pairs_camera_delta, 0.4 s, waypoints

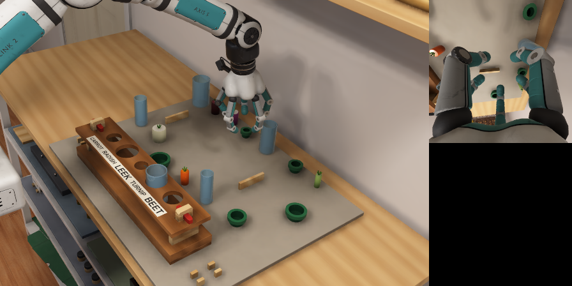R 78 -60 1342, 6 78 62, 94 17 -30, 68, tips 0 -42 146, 40 -13 147, 25 34 147, -25 34 146, -40 -13 146. Base. Camera 1729, 4 -82 -58

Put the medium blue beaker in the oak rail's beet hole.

position x=+71 y=-23 z=+61 rotation rx=+1.4 ry=+1.3 rz=-1.6 grip=-1 thumb thumb_x=+0 thumb_y=+0 thumb_z=+0 index index_x=+0 index_y=+0 index_z=+0 middle middle_x=+0 middle_y=+0 middle_z=+0 ring ring_x=+0 ring_y=+0 ring_z=+0 little little_x=+0 little_y=+0 little_z=+0 | base forward=+0 left=+0 turn_left=+0.0
